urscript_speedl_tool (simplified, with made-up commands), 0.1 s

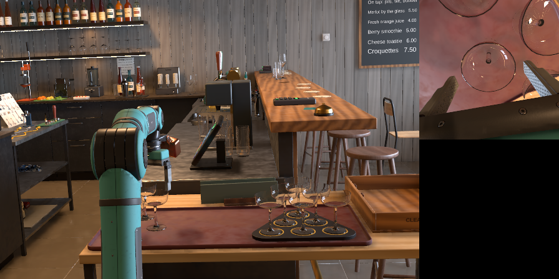R -207 446 1762, 0 100 0, -88 0 48, 106. Camera 599, -1 17 99, 100 4 0

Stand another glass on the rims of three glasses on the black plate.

speedl(in_tool([-0.001, -0.002, 0.082, 0.00, 0.00, 0.00]), a=5)
rq_move(9)
